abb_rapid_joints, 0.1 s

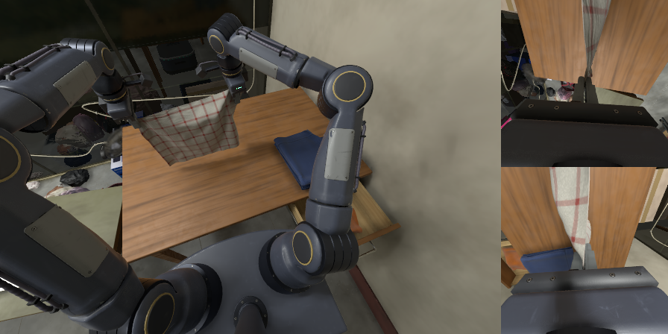R joints 9 49 58 64 -66 94 -55, 589 -139 1079, 18 -10 -98, 98 8 17, 2. L joints -19 31 -13 72 -19 72 -74, 567 202 1079, 17 7 -98, -98 -5 -17, 2. Torso joints 504. Base. Head -17 57. Camera 40 -21 1504, 51 -16 -84, -30 -96 0
T_ROB_R: MoveAbsJ [8.9,48.6,57.5,64.4,-65.9,94.4,-55.2], vmax, fine, tool0;
T_ROB_R: g_MoveTo 2.2;
T_ROB_L: MoveAbsJ [-19.5,31.0,-12.6,71.7,-19.5,72.4,-74.3], vmax, fine, tool0;
T_ROB_L: g_MoveTo 1.9;
Set_torso [504.4];
Set_base [0.0,0.0,0.0];
Set_head [-17.2,57.3];

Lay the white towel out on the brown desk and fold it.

T_ROB_R: MoveAbsJ [8.0,49.8,56.1,66.8,-69.3,94.6,-53.2], vmax, fine, tool0;
T_ROB_R: g_MoveTo 4.5;
T_ROB_L: MoveAbsJ [-20.5,32.0,-13.5,74.1,-21.8,70.2,-72.5], vmax, fine, tool0;
T_ROB_L: g_MoveTo 0.0;
Set_base [-0.1,0.0,0.0];
